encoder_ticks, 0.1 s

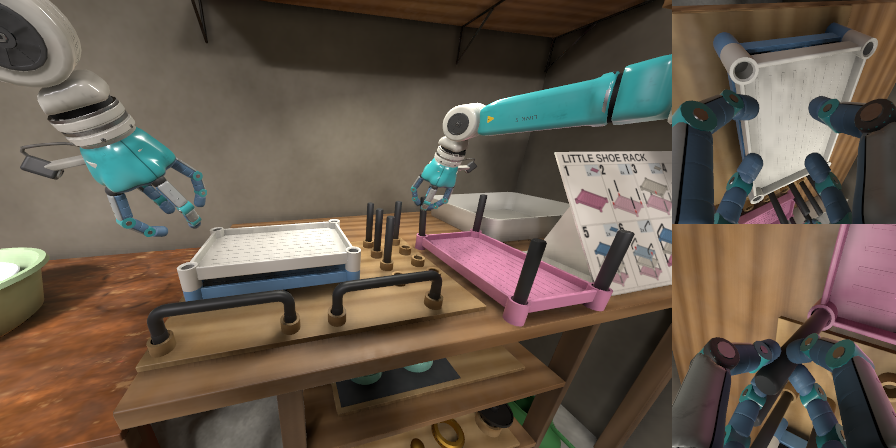R joints 64 66 -61 70 -102 62 65, 623 -466 129, 41 -2 -91, -63 72 -30, 13, tips 0 -13 122, 12 0 122, 0 14 122, -16 0 122. L joints 90 44 -82 98 -107 59 115, 551 72 180, 43 -26 -87, 76 62 18, 50, tips 0 32 123, 32 0 123, 0 -32 123, -32 0 123. Torso joints 407. Base. Head -21 20. Camera 162 -32 280, 88 -34 -33, -36 -93 0
2774,2801,1353,2844,891,2756,2786,13,0,-13,122,12,0,122,0,14,122,-16,0,122,3069,2552,1115,3160,828,2716,3360,50,0,32,123,32,0,123,0,-32,123,-32,0,123,407,0,0,2048,1809,2271

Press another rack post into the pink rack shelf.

2771,2812,1354,2860,893,2761,2792,0,0,4,112,-14,1,104,-1,-12,104,11,1,106,3070,2552,1115,3159,829,2716,3359,51,0,32,123,32,0,122,0,-32,123,-32,0,123,406,0,0,2048,1810,2272
